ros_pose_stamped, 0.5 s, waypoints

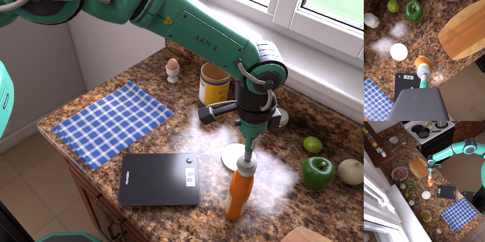R 648 35 199, 10 0 -100, 19 -98 1, 40. Camera 477 -346 769, 4 67 -74, 100 -4 2
pose: {position: {x: 0.6479, y: 0.0350, z: 0.1991}, orientation: {x: 0.994, y: 0.093, z: 0.048, w: 0.002}}
gripper: {position: 0.0400}

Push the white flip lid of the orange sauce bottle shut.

pose: {position: {x: 0.6459, y: 0.0351, z: 0.2171}, orientation: {x: 0.991, y: 0.115, z: 0.066, w: 0.002}}
